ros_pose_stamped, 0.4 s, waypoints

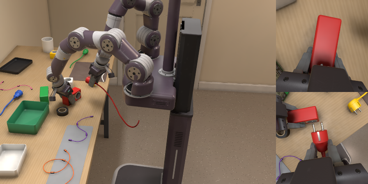R 331 -51 924, 33 -14 -93, -38 -93 0, 30. L 464 -16 820, -16 -39 -90, -92 39 0, 49. Base. Camera -70 1387 1766, 9 -85 -51, -99 -14 4
right_pose: {position: {x: 0.3310, y: -0.0514, z: 0.9240}, orientation: {x: 0.965, y: -0.189, z: 0.180, w: 0.037}}
right_gripper: {position: 0.0302}
left_pose: {position: {x: 0.4636, y: -0.0163, z: 0.8201}, orientation: {x: 0.538, y: -0.814, z: 0.122, w: 0.182}}
left_gripper: {position: 0.0489}
base: {forward: 0.0000, left: 0.0000, turn_left: 0.000}

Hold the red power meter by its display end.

right_pose: {position: {x: 0.3309, y: -0.0514, z: 0.9241}, orientation: {x: 0.965, y: -0.189, z: 0.180, w: 0.037}}
right_gripper: {position: 0.0208}
left_pose: {position: {x: 0.4636, y: -0.0162, z: 0.8203}, orientation: {x: 0.535, y: -0.817, z: 0.122, w: 0.177}}
left_gripper: {position: 0.0389}
base: {forward: 0.0003, left: 0.0002, turn_left: 0.000}
